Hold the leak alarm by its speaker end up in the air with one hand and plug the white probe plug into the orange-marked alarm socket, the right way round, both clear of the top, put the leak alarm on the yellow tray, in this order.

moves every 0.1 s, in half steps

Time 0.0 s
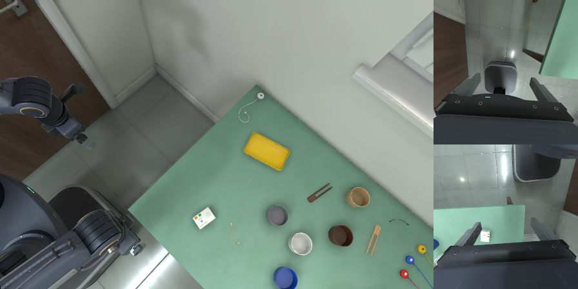C572 R451702249500600500425500566110e394623199 L410696321500600500575500434110e333627311

R498498500 L498498500
B502501499
B506504495
B512507491
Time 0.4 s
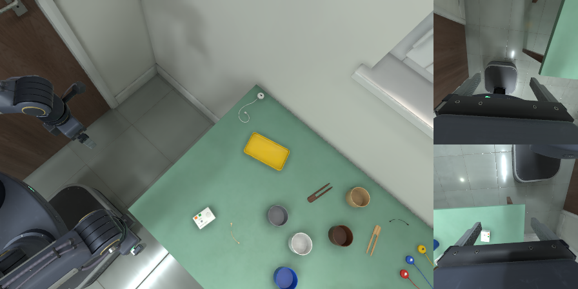C572 R451702250500600500426500567110e395623200 L411696322500600500574500433110e333627312

B518510486
B524514482
B530517477
B536520473
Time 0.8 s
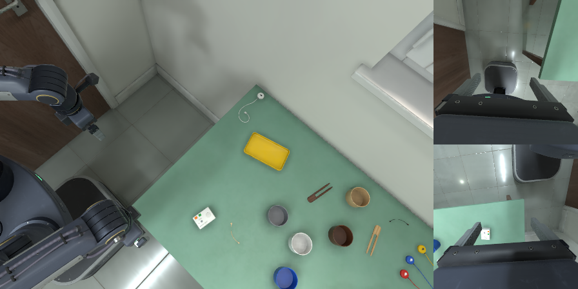C572 R454702255500600500430500571110e395623208 L418696330500600500570500429110e340627323

L498500501 B540522470
B544525466
B549527463
B553529460
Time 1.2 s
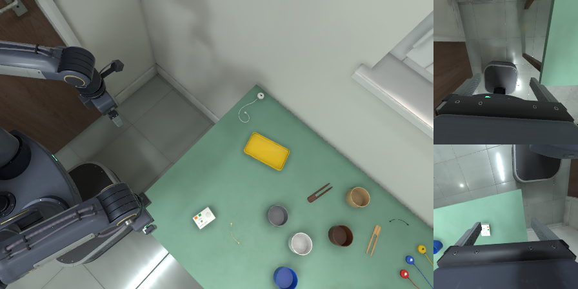C572 R459702263500600500437500578110e396623224 L430696341500600500563500422110e353627343

B556530458
B559532456
B562533454
B562533454
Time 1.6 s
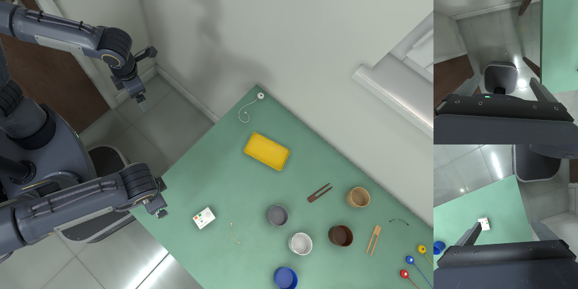C572 R470702276500600500449500586110e400623243 L453696357500600500551500414110e374627368

B563534453
B563535452
B561533454
B561533454
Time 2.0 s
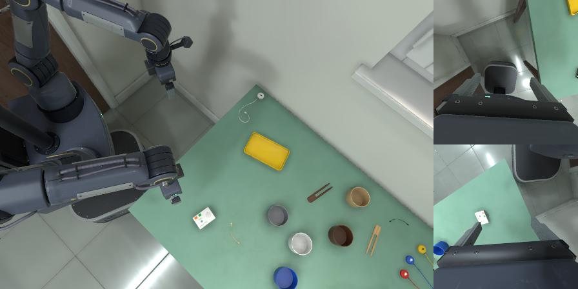C572 R481702285500600500462500593110e407623263 L476696368500600500538500407110e399627390

B560532455
B557530458
B554529460
B549527463
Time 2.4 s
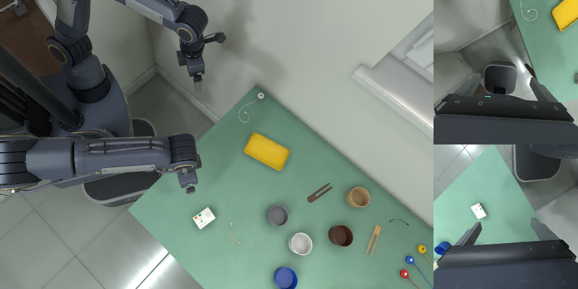C572 R492702293500600500474500597110e416623280 L498696375500600500526500403110e425627408

B545525465
B542523468
B537521472
B530517478
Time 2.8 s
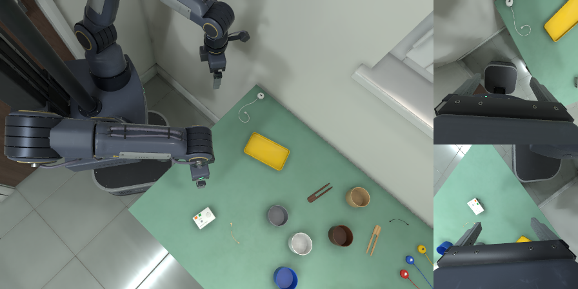C572 R500702297500600500484500599110e424623292 L514696378500600500516500401110e445627418

B525515481
B518511486
B513507490
B507504494
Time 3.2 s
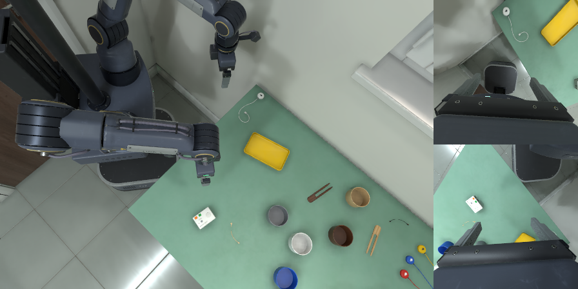C572 R504702298500600500487500599110e428623298 L520696379500600500513500401110e455627422

hold
hold
hold
hold
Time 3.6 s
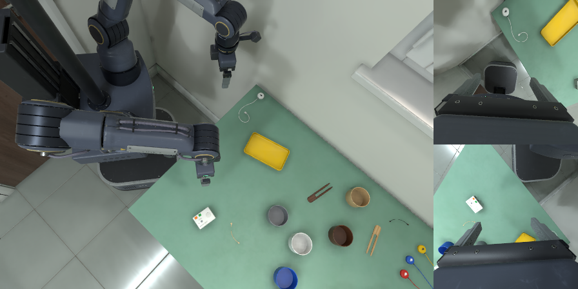C572 R504702298500600500488500599110e428623298 L520696379500600500512500401110e456627423

hold
hold
hold
R503510488494494509492 L511516496500510500481
R508524473488490518483 L527534492500520500462
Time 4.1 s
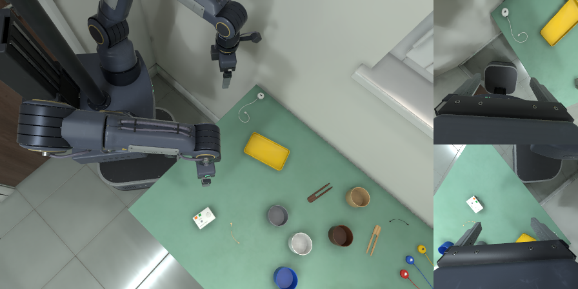C572 R504703297497600498486501599110e431623298 L521697379500600500509500400110e457627422

R516540461483486527500 L543552485500528500500
R520546451482480535482 L552564481500536500460
R521550445481478539500 L556572478500540500500
R522552442478478542492 L559574477499542498460
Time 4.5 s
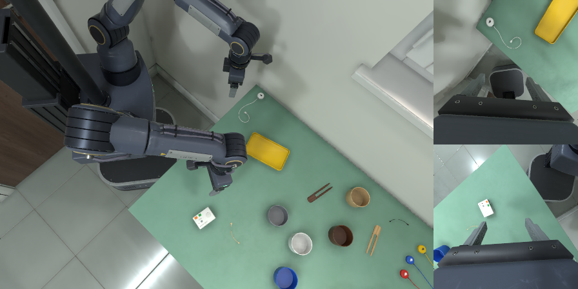C572 R509713287474595484471509595085e452626297 L533711375499600501484500401084e469636417

R520554443479478544500 L558576479499544498460
R519556447482480543500 L558578481498544500460
R516560450483480545500 L554584482498544500500
R514560458485482546500 L545586484499542498500
